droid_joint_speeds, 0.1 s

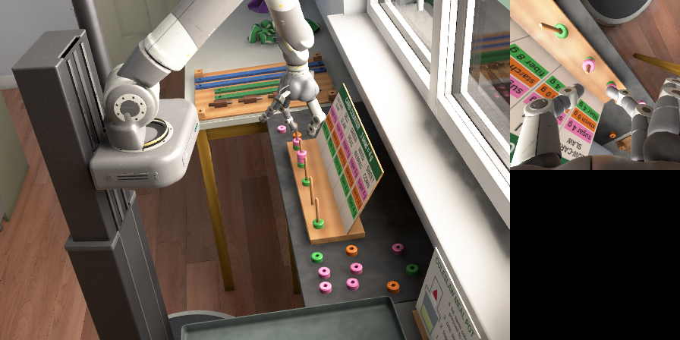R joints -11 45 41 114 -59 46 -75, 405 349 134, 0 0 -100, -83 56 0, 40, tips 0 -32 176, 30 120 161, 0 31 178, -30 124 157. Torso joints 879. Camera 531 -1227 1083, -14 81 -56, 99 10 -11

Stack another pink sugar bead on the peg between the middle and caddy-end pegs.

[-0.40, 0.09, 0.03, -0.35, 0.04, 0.28, 0.08, 0.74, 0.000, 0.000, 0.000, 0.000, 0.000, 0.000, 0.000, 0.000, 0.000, 0.000, 0.000, 0.000, 0.000]
